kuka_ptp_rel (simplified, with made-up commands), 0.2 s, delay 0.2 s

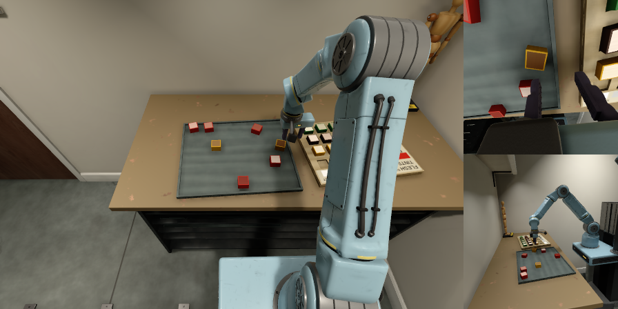R joints 8 36 8 104 -20 48 -13, 566 -22 85, 0 -1 -100, 8 -100 1, 46. Torso joints 479. Base. Camera 16 183 661, 63 -1 -78, -2 -100 0

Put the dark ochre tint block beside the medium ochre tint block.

PTP_REL {A1 -5.55, A2 0.87, A3 0.02, A4 -2.12, A5 -0.58, A6 1.60, A7 5.54}
